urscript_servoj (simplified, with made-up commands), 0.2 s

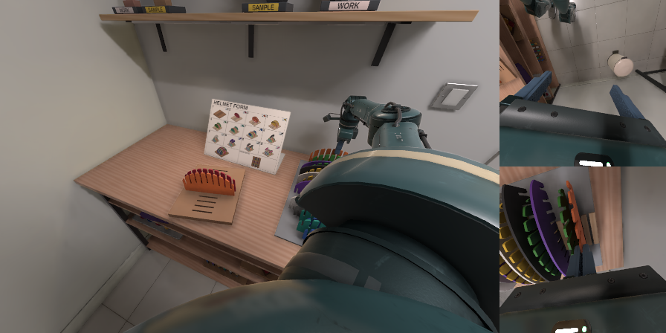R joints 64 81 -82 28 -77 79 -76, 260 -787 135, -1 0 -100, 36 -93 0, 3. L joints 168 73 -125 119 -51 115 -131, 271 330 458, 1 0 -100, 0 100 0, 110. Torso joints 468. Base. Head -45 41. Camera 90 -60 585, 54 -54 -65, -71 -71 0
right: servoj([1.1211, 1.4211, -1.4256, 0.4828, -1.3436, 1.3798, -1.3345])
right: rq_move(248)
left: servoj([2.9368, 1.2692, -2.1737, 2.0833, -0.8892, 2.0101, -2.2899])
left: rq_move(0)
set_torso([0.468])
set_base([0.000, 0.000, 0.0000])
set_head([-0.7842, 0.7072])

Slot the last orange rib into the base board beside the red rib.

right: servoj([1.2234, 1.4530, -1.3984, 0.5438, -1.4531, 1.4534, -1.2897])
right: rq_move(255)
set_base([0.000, 0.000, 0.0001])
